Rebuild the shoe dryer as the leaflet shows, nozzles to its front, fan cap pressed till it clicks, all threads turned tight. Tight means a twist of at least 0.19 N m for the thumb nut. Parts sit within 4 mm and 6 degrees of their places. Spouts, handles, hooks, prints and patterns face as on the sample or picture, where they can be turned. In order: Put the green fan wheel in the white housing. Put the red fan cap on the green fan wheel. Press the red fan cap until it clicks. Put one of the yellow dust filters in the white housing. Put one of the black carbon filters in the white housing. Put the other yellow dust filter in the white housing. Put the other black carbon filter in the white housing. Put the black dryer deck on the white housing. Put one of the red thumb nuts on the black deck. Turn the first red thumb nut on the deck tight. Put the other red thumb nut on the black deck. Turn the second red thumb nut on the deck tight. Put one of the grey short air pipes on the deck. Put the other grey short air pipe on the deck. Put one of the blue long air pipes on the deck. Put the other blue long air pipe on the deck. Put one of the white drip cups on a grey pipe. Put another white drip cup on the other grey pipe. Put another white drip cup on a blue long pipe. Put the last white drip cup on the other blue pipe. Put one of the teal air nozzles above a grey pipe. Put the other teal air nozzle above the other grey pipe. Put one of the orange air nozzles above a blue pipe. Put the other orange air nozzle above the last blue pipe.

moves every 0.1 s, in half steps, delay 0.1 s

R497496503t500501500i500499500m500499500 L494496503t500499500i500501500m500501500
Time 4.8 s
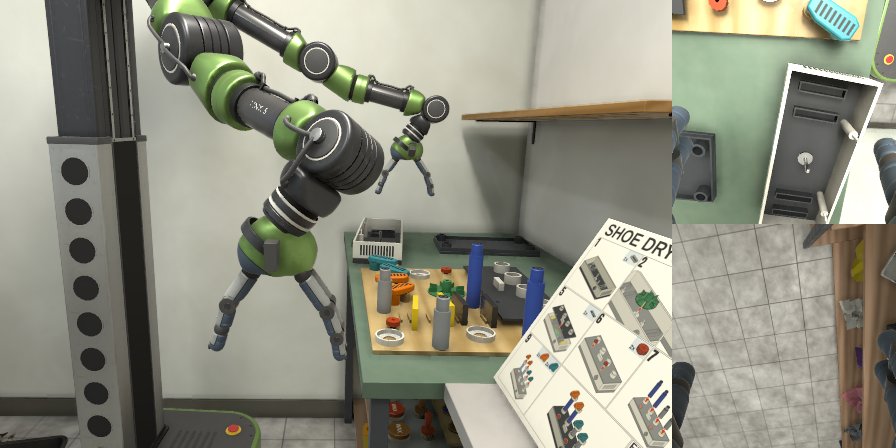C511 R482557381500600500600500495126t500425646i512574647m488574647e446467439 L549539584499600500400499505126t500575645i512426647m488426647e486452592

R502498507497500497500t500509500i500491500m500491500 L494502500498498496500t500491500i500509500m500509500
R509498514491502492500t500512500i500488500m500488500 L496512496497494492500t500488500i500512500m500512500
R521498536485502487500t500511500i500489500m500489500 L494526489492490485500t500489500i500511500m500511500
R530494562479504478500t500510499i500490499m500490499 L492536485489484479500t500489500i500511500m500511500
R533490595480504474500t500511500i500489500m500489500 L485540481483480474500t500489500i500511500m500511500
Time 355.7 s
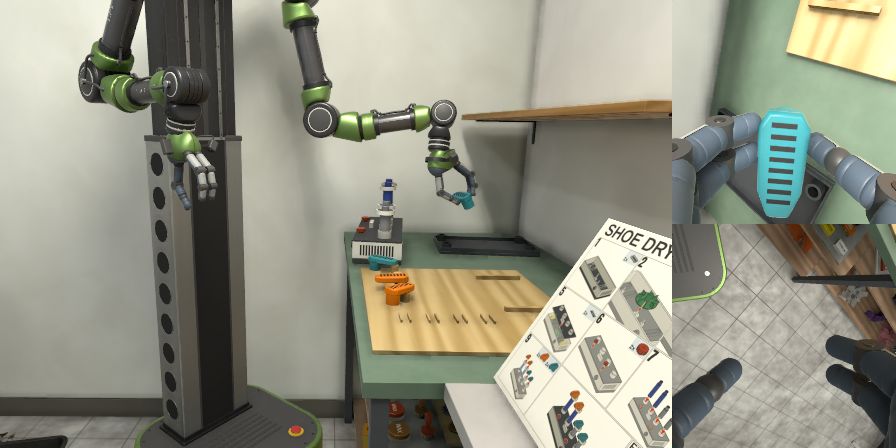C511 R424534501528593476572463441060t500461645i512538646m488538646e354470558 L591541583554584492418551475029t500523645i512476647m488477646e489490603

L478484536478460512500
L468484535478460512500
L456484536479460514500
L444486535480460516500
L434486537481460518500
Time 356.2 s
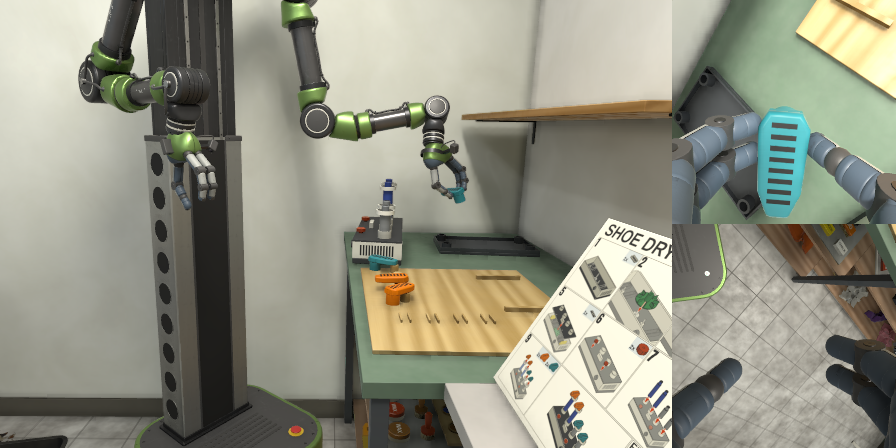C511 R424534501528593476572463441060t500461645i512538646m488538646e354470558 L584538591548587494426537444029t500523645i512476647m488477646e484491605

L424486536481460518500
L417488535482458519500t500484495i500516495m500514495
L409488534484458521500
L407488534484458521500
L407488534485460522500
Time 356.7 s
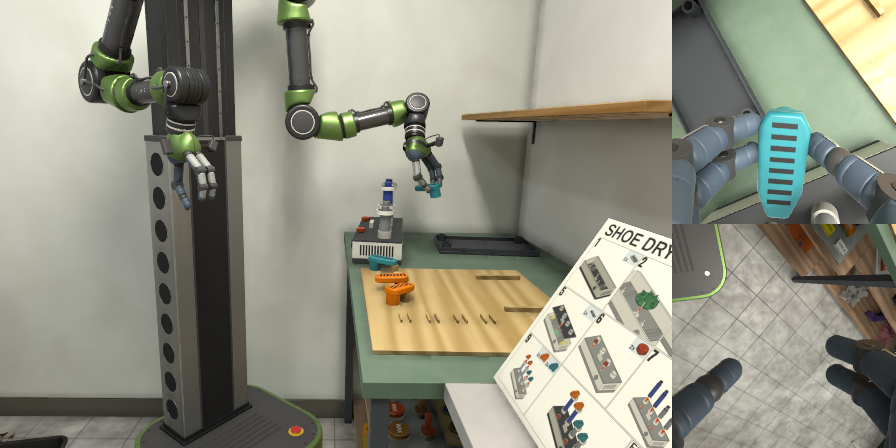C511 R424533501528593476572463441060t500461645i512538646m488538646e354470558 L567536598537593495442519421029t500523645i512476647m488477646e471492605

L407490534487458520500
L409492534487458520500
L411494532488456519500
L414496532490458520500
L416498529491458519500
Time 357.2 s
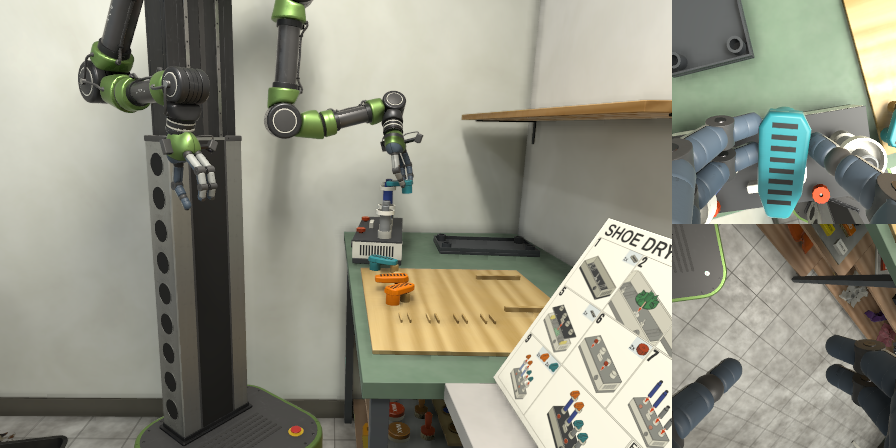C511 R424533501528593476572463441060t500461645i512538646m488538646e354470558 L548534605525597495467504406029t500523645i512476647m488478646e457491601

L426504527492462517500
L447518519495472512500
L468528511499482507500
L487526505
L496516502
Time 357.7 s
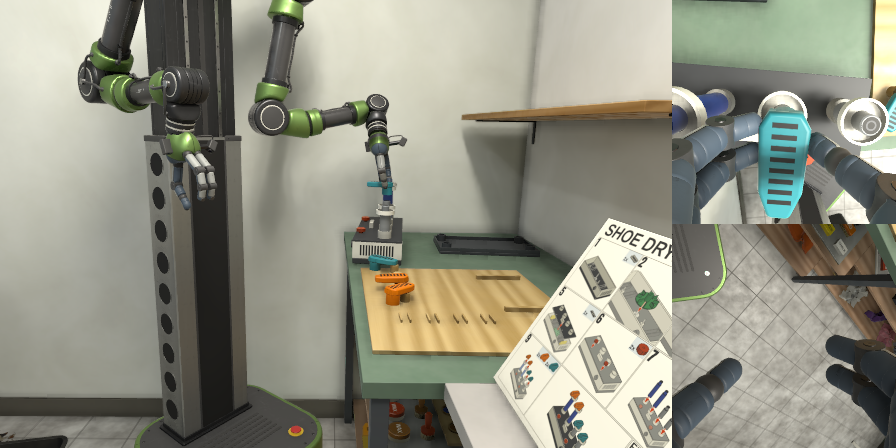C511 R424534501529593476572463441060t500461645i512538646m488538646e354470558 L537538609518598496485499401029t500523645i512476647m488478646e450489596

hold
hold
hold
L500508500501502499500t500481494i500518494m500516495
L501514499503504497500t500477492i500520493m500518494
L501516499t500477491i500521492m500519493
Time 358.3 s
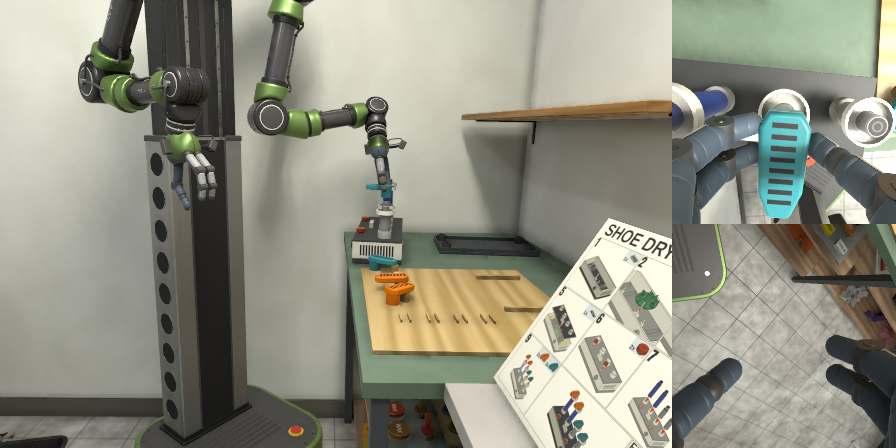C511 R424533501528593476572463441060t500461645i512538646m488538646e354470558 L537539609518598497485500401029t500523645i512476647m488478646e450489596

hold
L501508501500500497500
L501512501
L500520500
L499526499
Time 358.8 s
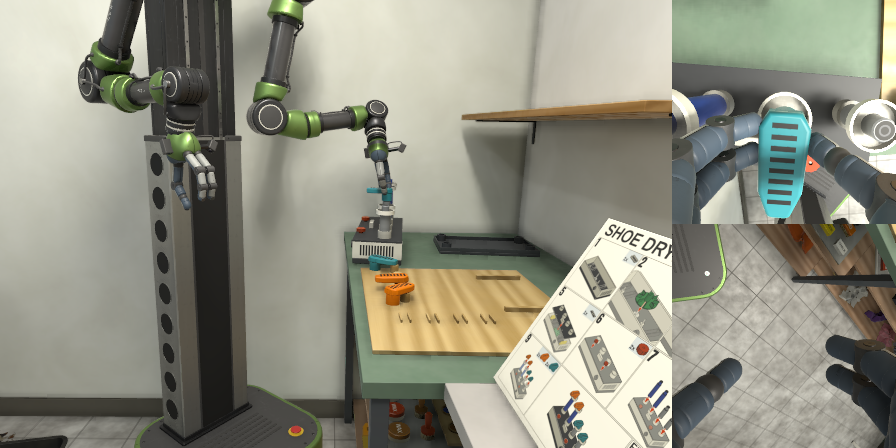C511 R424533501528593476572463441060t500461645i512538646m488538646e354470558 L537542609520598497484500401029t500523645i512477646m488478646e449489596

L499532499
L500538500
L500542500
L501540501
L501530501
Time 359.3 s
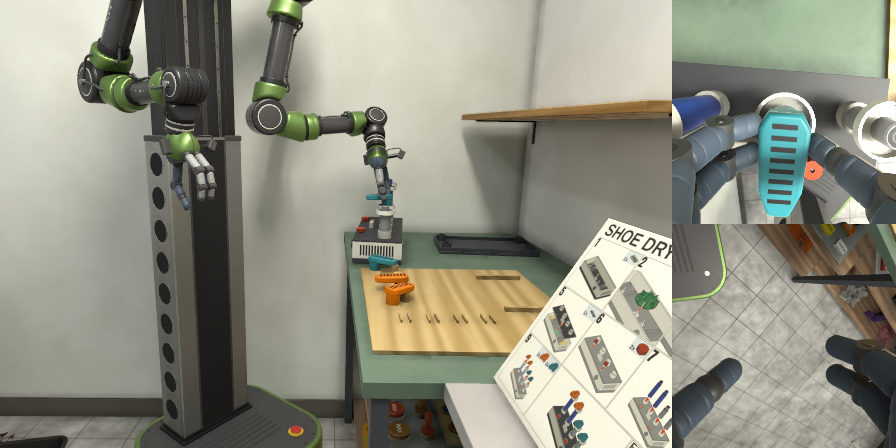C511 R424534501529593476572463441060t500461645i512538646m488538646e354470558 L537547609521598497484500401029t500523645i512477646m488478646e449489596

Lt500476490i500519494m500518495
hold
hold
hold
hold
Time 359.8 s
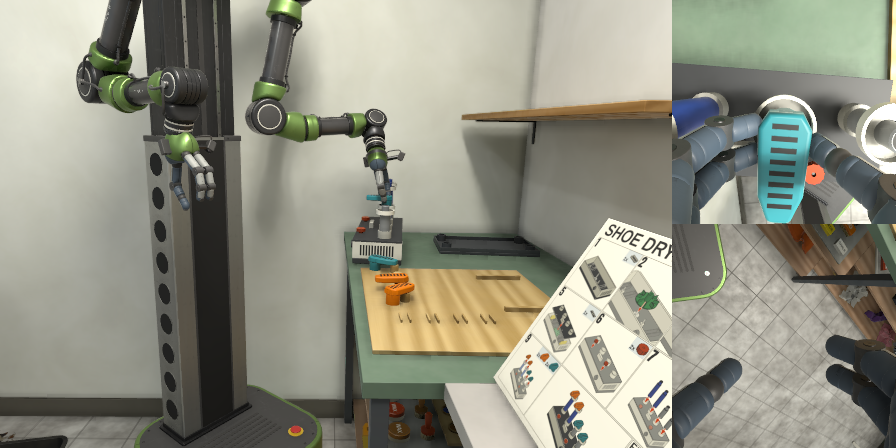C511 R423534501529593476571463441060t500461645i512538646m488538646e354470558 L537548609521598497484501401028t500523644i512477645m488478645e449489596

L499518501t500488497i500510498m500509498
L499510501t500500501i500501500m500501500
L500504500t500501500i500499500m500499500
L501494501t500502500i500498500m500498500
L500474500t500502499i500498500m500497500
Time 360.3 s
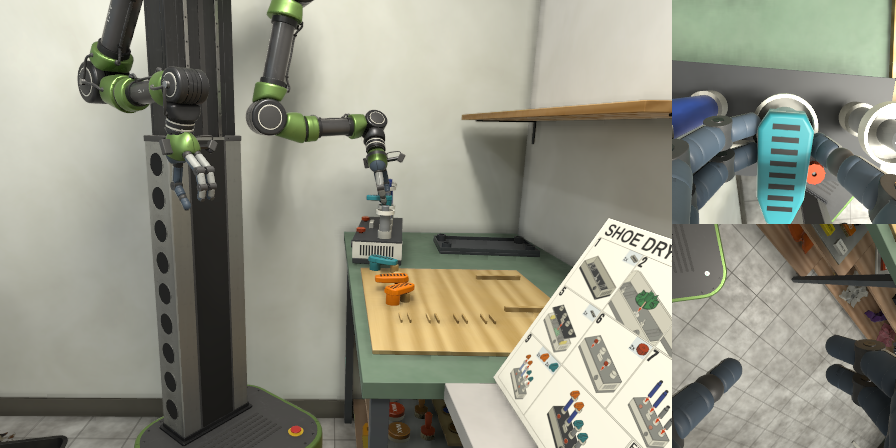C511 R424534501529593476572463441060t500461645i512538646m488538646e354470558 L537549609520598497484500401032t500525645i512475646m488477646e449489596

L500454497m500498500
L495430487501502501500
L492418471503506506500
L486438436505514513500t500501501i500498500m500498500
L478472399508522518500t500502501m500497500
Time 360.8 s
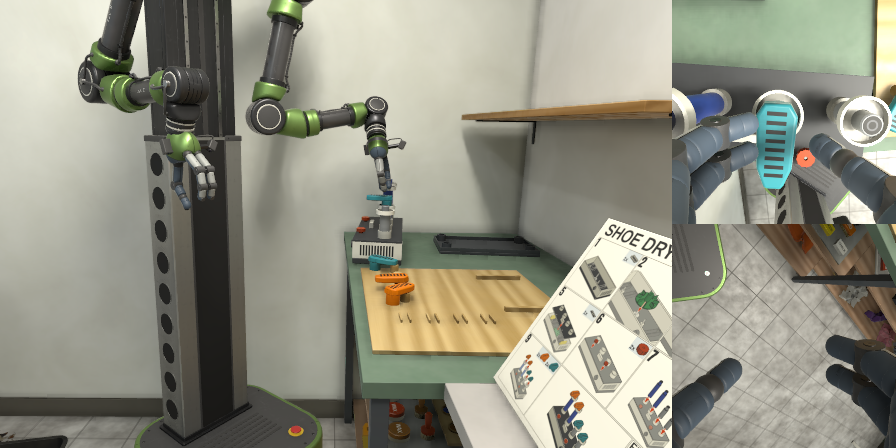C511 R424533501529593476572463441060t500461645i512538646m488538646e354470558 L536536605517598498481501402036t500527644i512473646m488474646e448489598

L475498374508530524500m500497501
L474508362510532525500t500502501i500499501
L477516359508532527500
L480528359507530525500
L484550369504526525500
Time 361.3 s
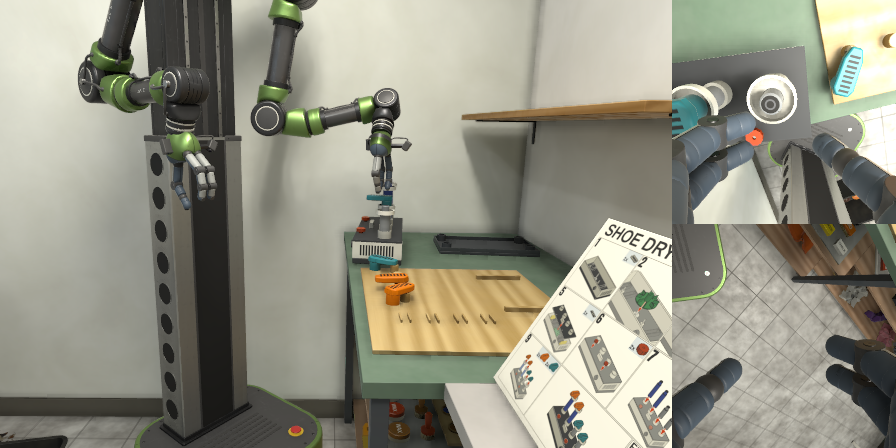C511 R424533501529593476572463441060t500461645i512538646m488538646e354470558 L531537578500600504461504408041t500530645i512471647m488471647e454490608

L488574383502520521500
L492600411501514517500
L494620438501508511500
L497630468499504507500
L497628486
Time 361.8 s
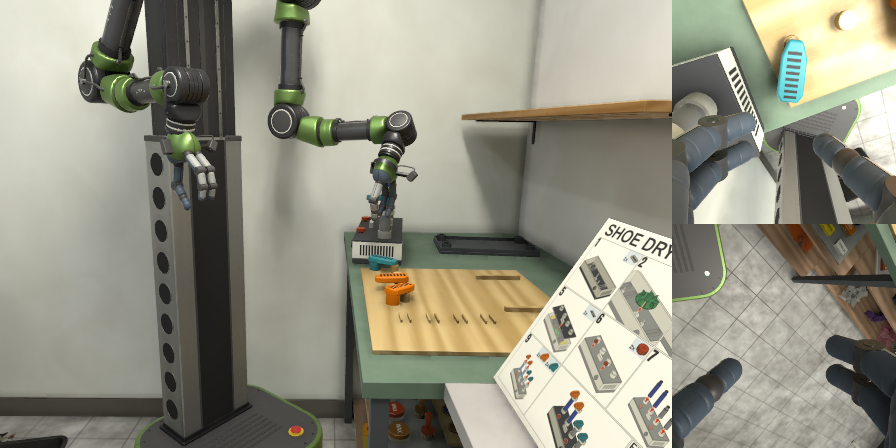C511 R424533501528593476572463441060t500461645i512538646m488538646e354470558 L529554561489599507451501413041t500530645i512471647m488471647e464492608

L499606499
L499578501
L499544501
L500520500
hold
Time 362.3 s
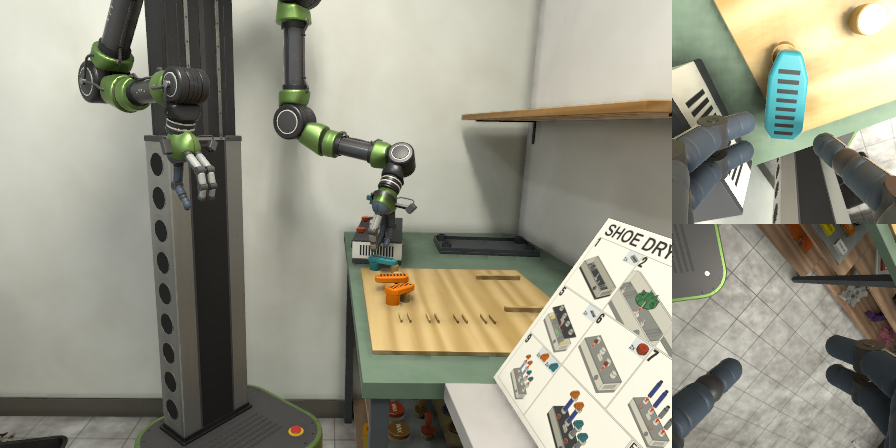C511 R424533501528593476572463441060t500461645i512538646m488538646e354470558 L529573560489599506451500413041t500530645i512471647m488471647e469492606

hold
hold
L499514501
L499526501
L499538501
L500540500
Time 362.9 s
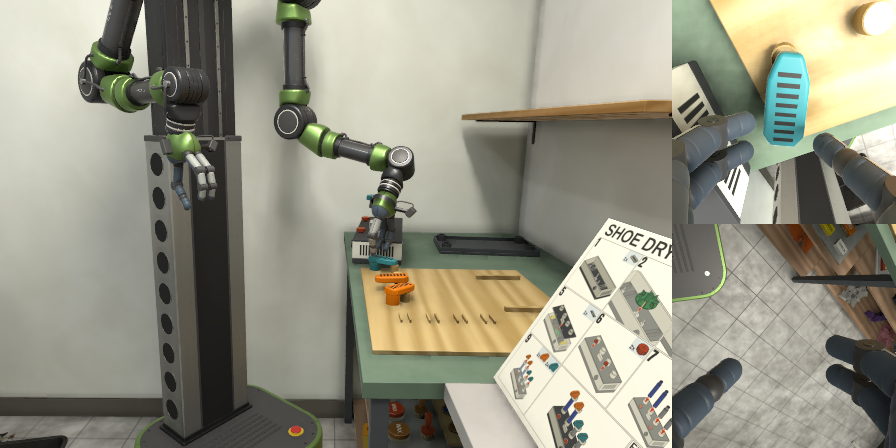C511 R424533501528593476572463441060t500461645i512538646m488538646e354470558 L529576560489599506451500413041t500530645i512471647m488471647e470492606

L500534500
L500526500
hold
hold
hold
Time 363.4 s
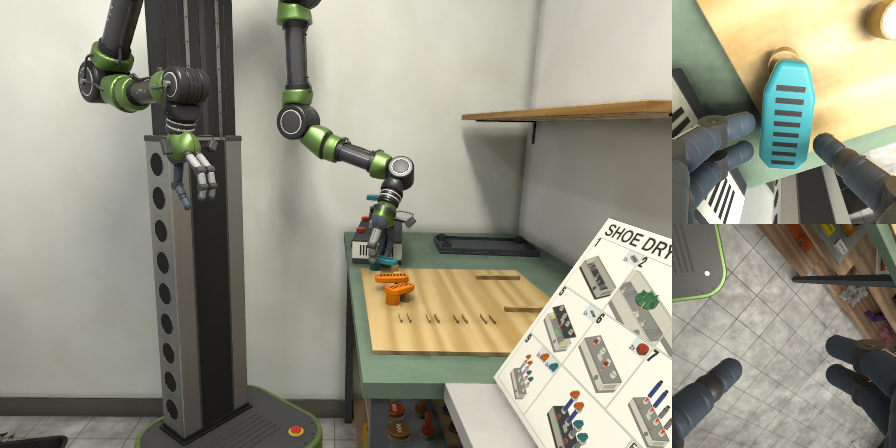C511 R424534501528593476572463441060t500461645i512538646m488538646e354470558 L529581560489599506451500413041t500530645i512471647m488471647e472492605

hold
Lt500495500i500506500m500505500
L500502500
Lt500495500m500506500
Lt500495500i500506500m500506500
Lt500499500i500501500m500501500
Lt500493498i500506498m500505498
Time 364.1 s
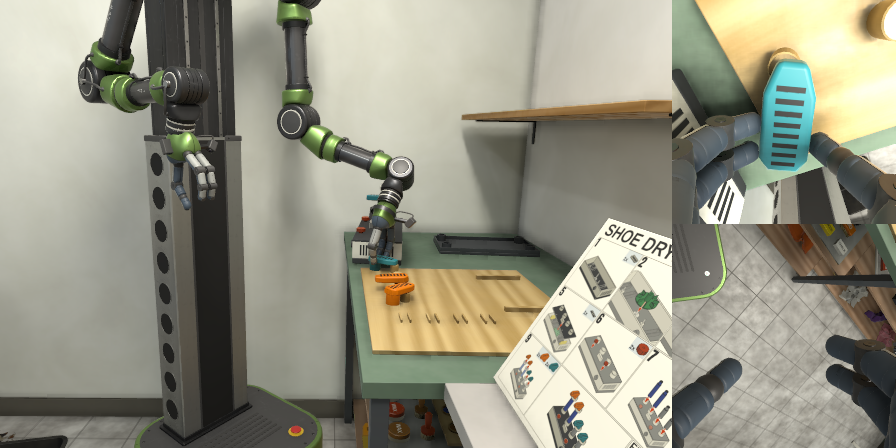C511 R424534501528593476572463441060t500461645i512538646m488538646e354470558 L529581560489599506451500413032t500525646i512477647m488476647e472492605

Lt500487495i500510496m500510496
L499498501t500482493i500514495m500514495
L499482501t500483494m500513496
L499460501i500514496
L501428501499502499500m500514496
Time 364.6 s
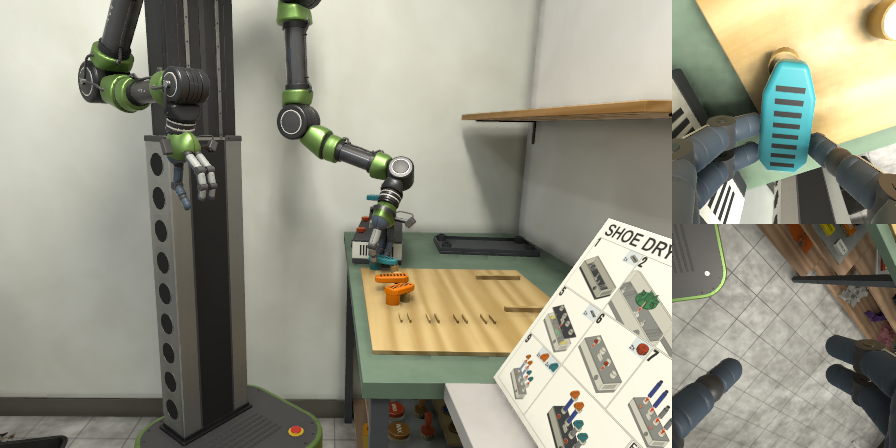C511 R424534501528593476572463441060t500461645i512538646m488538646e354470558 L529580560489599506451499413029t500524645i512477646m488476646e471492605

L504404501497508494500
L510400507492520490500
L516412509491532486500
L522432512491540483500
L523448513489542482500
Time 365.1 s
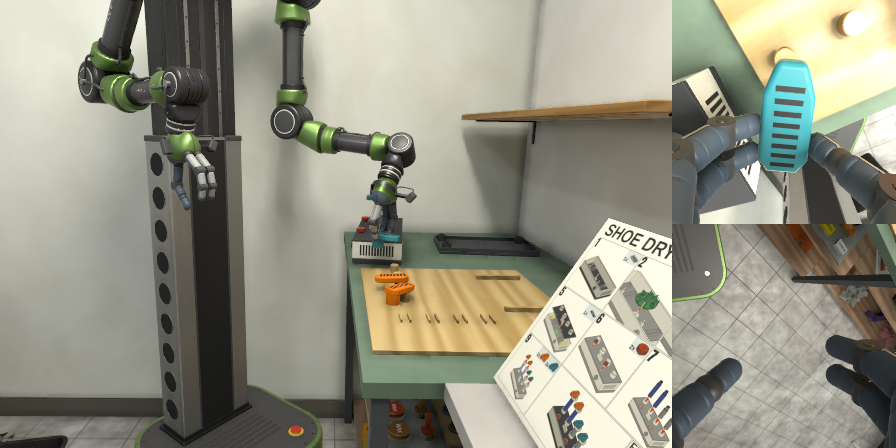C511 R424534501528593476572463441060t500461645i512538646m488538646e354470558 L531562561495600502441499419029t500524645i512477646m488477646e466492607

L525460512491544481500
L525468512491544481500
L526474510493544480500
L527478512495542479500
L534482510498542479500
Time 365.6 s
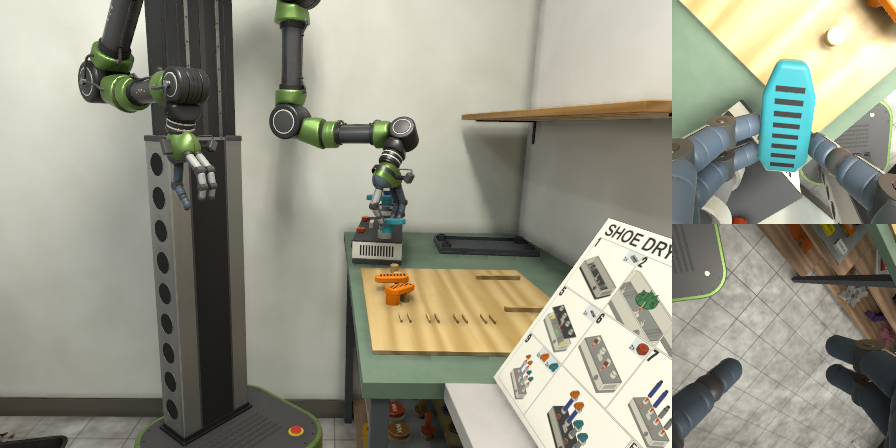C511 R424534501528593476572463441060t500461645i512538646m488538646e354470558 L536555563507600496421503439029t500524645i512477646m488477646e466492607

L540486510499544477500
L550494508500544479500
L557500506502544480500
L567508504505544480500
L577512502506544481500
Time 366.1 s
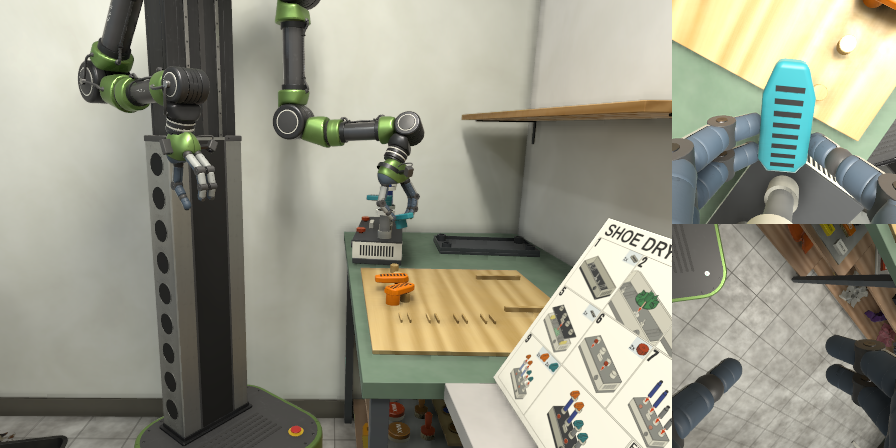C511 R424534501529593476572463441060t500461645i512538646m488538646e354470558 L545553565520597490407516466029t500524645i512477646m488477646e469492606

L586520500509546481500
L593526499511546483500
L603534497512546484500
L610538495513544485500
L617544493515544487500
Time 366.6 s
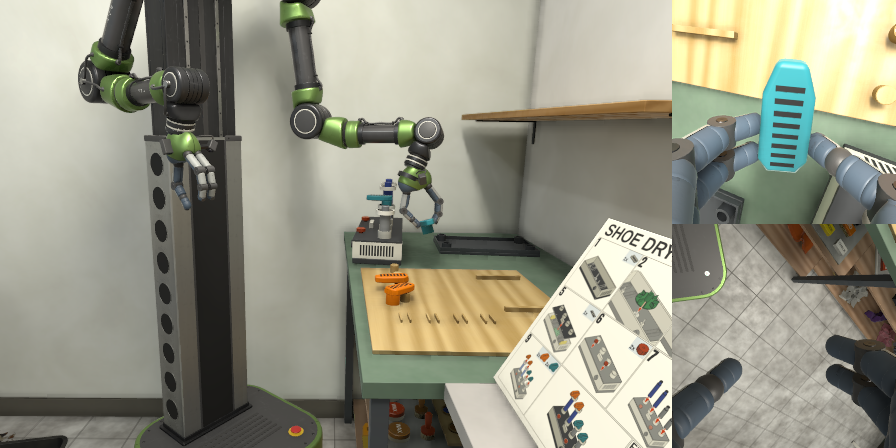C511 R424534501528593476572463441060t500461645i512538646m488538646e354470558 L566558564530595487405530502029t500524645i512477646m488477646e487491599

L620548493518544486500
L614546493519544488500
L605542495519546491500
L586532498520546493500
L568524503520546493500
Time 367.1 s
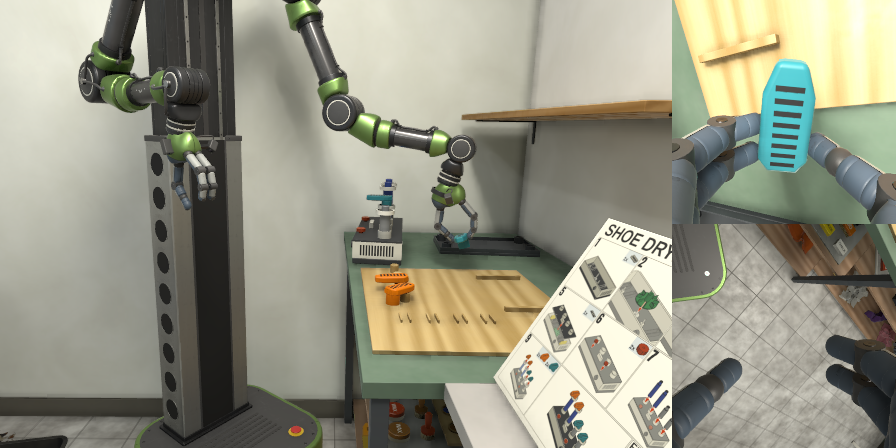C511 R424534501528593476572463441060t500461645i512538646m488538646e354470558 L588567563533594489412535532029t500524645i512477646m488477646e507484592

L547512508518544495500
L529502510520544496500
L509492514520544499500
L491484516520546499500
L470474521520546502500
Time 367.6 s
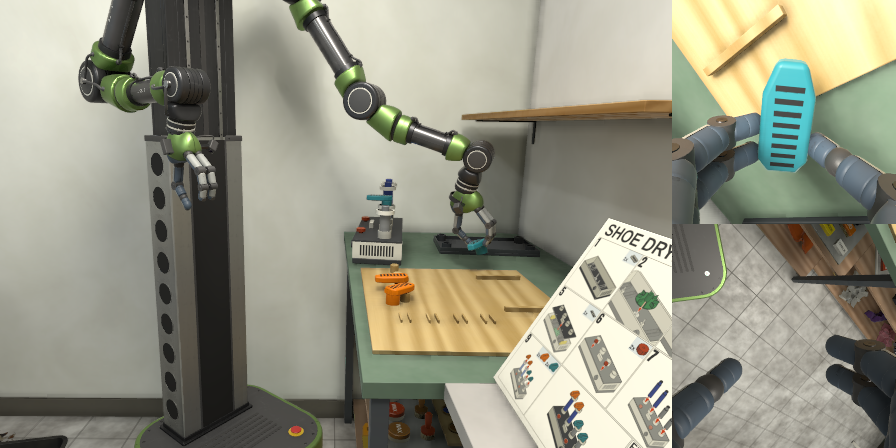C511 R424534501528593476572463441060t500461645i512538646m488538646e354470558 L598570565532594491431530566029t500524645i512477646m488477646e518478587

L453464525519546503500
L433454528517544505500
L418444533517544505500
L400436536517544508500
L390430537516542509500
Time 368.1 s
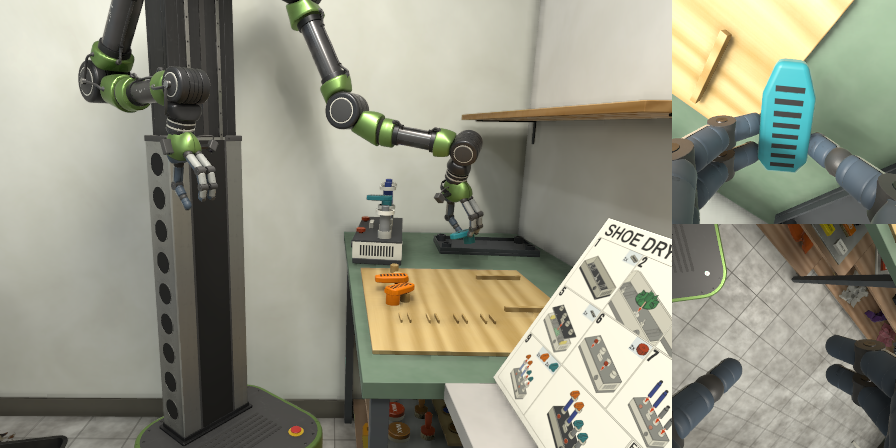C511 R424534501528593476572463441060t500461645i512538646m488538646e354470558 L587562570527596493456519588029t500523645i512477646m488477646e500487593

L381428538515542511500
L377428539513540509500
L376428538512540511500
L376428538512540511500
L376430538510540512500
